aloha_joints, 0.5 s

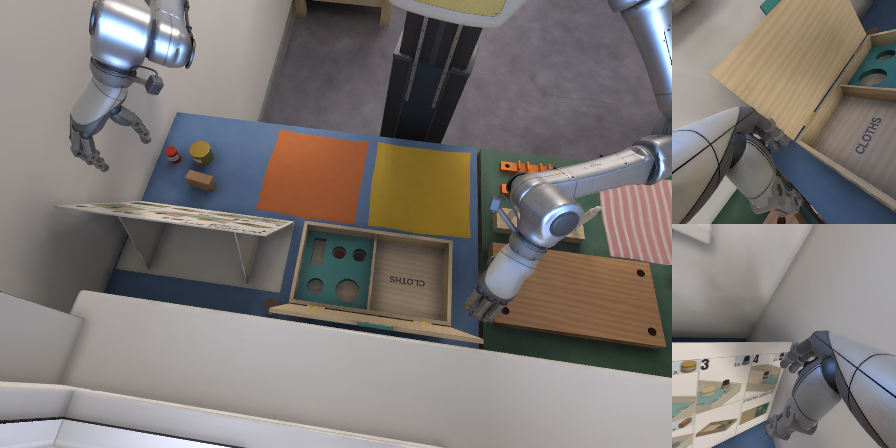R joints 19 62 -15 116 34 -91 66, 602 -493 316, 1 0 -100, 83 -56 1, 75, tips 11 8 135, 25 98 137, 6 99 135, -11 98 131. L joints 22 53 -50 116 20 -61 51, 575 254 128, 0 3 -100, -97 23 1, 67, tips 12 -9 134, 25 -92 135, 6 -92 135, -11 -93 131. Torso joints 882. Base. Camera 876 33 926, -39 -14 -91, -34 94 1
[0.385, 0.917, -0.880, 2.019, 0.350, -1.069, 0.896, 0.64, 0.012, -0.009, 0.134, 0.025, -0.092, 0.135, 0.006, -0.092, 0.135, -0.011, -0.093, 0.131, 0.340, 1.082, -0.266, 2.021, 0.585, -1.584, 1.146, 0.72, 0.011, 0.008, 0.135, 0.025, 0.098, 0.137, 0.006, 0.099, 0.135, -0.011, 0.098, 0.131, 0.882, 0.000, 0.000, 0.000]

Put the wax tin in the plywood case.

[0.484, 1.040, -0.957, 1.815, 0.648, -0.695, 0.507, 0.48, 0.013, -0.017, 0.134, 0.025, -0.081, 0.136, 0.006, -0.081, 0.135, -0.011, -0.083, 0.131, -0.024, 1.095, -0.192, 2.121, 0.482, -1.325, 1.098, 0.50, 0.012, 0.016, 0.133, 0.024, 0.091, 0.136, 0.006, 0.093, 0.135, -0.011, 0.096, 0.131, 0.882, 0.000, 0.000, 0.000]
